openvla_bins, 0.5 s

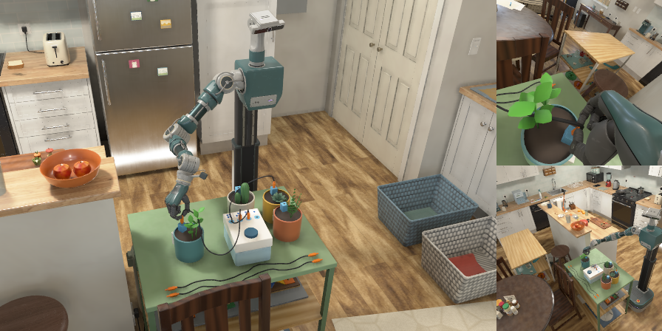R -266 212 1910, 15 91 39, -66 39 -64, 0, tips 18 35 106, 19 55 107, 7 44 72, -10 41 64, -21 40 58. Base. Camera 1374, 2 -84 -54

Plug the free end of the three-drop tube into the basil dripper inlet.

128 136 134 128 128 128 0 128 131 127 128 125 126 128 128 125 128 128 126 128 128 126 128 128 128
